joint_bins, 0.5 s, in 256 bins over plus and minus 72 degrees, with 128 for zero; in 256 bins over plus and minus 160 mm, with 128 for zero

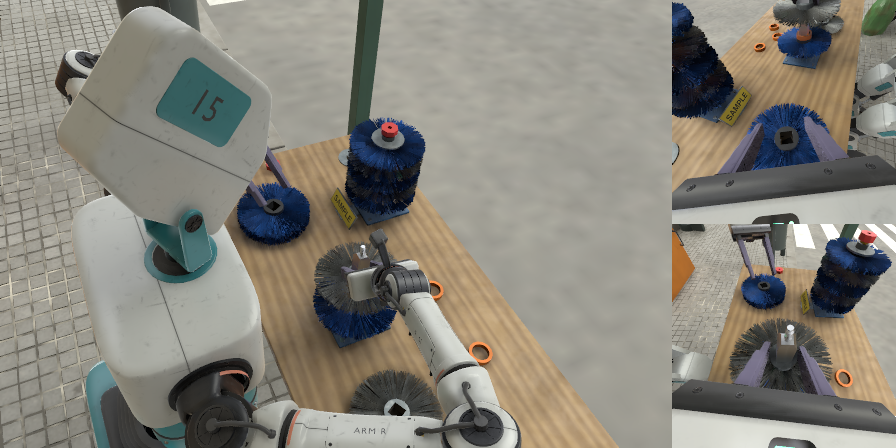R joints 108 36 -113 117 -76 28 -8, 414 45 174, 11 70 -71, 99 -16 0, 51. L joints 32 105 -61 104 -29 52 -96, 364 396 102, 30 -64 -71, -91 -42 0, 75. Torso joints 325. Base. Camera 15 -522 1078, 34 58 -74, 89 -45 6

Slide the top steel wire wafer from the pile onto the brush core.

120 124 120 126 112 118 134 143 128 128 128 128 128 128 128 149 128 128 128 128
